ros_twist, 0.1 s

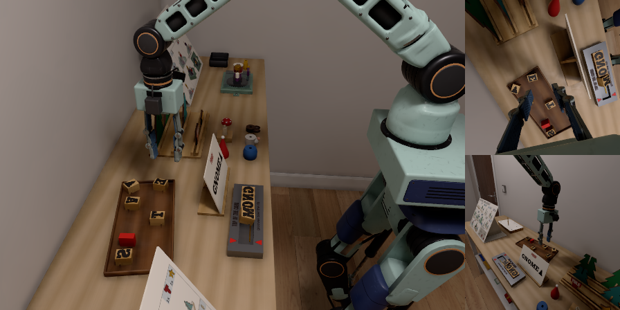R 606 -11 945, -2 0 -100, -99 13 2, 50. Base. Camera 406 771 1489, 4 -82 -57, -100 -6 3

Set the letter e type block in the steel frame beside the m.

twist: {linear: {x: 0.065, y: -0.046, z: -0.151}, angular: {x: 0.01, y: -0.01, z: -0.07}}
gripper: {position: 0.050}
cmd_vel: {linear: {x: 0.000, y: 0.000}, angular: {z: 0.00}}
